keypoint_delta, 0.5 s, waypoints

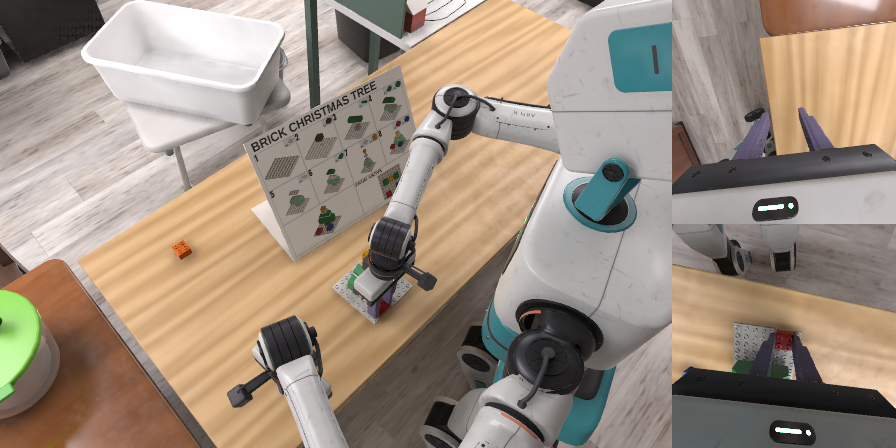R 91 975 475, 0 100 0, -69 0 -72, 30. L -69 899 257, 0 100 0, -72 0 70, 54. Base. Camera 1001, 0 82 58, 100 0 0

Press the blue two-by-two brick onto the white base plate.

R500489500517499518483499483 L500500500 B500500500
